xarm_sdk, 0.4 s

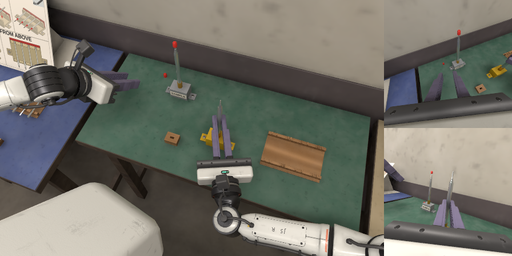R 558 -46 128, 94 35 0, 35 -94 1, 12. L 586 215 173, 67 -22 -71, -31 -95 0, 32. Camera 174 -123 797, 45 18 -87, 31 -95 -4
right.set_servo_cartesian([558.0, -45.9, 128.3, 73.5, -89.6, 126.7])
right.set_gripper_position(78)
left.set_servo_cartesian([585.7, 214.9, 173.1, -179.9, -45.0, -18.0])
left.set_gripper_position(212)

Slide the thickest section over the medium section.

right.set_servo_cartesian([558.0, -45.9, 127.3, 71.5, -89.6, 128.7])
right.set_gripper_position(297)
left.set_servo_cartesian([585.6, 215.0, 172.9, -179.9, -45.0, -18.0])
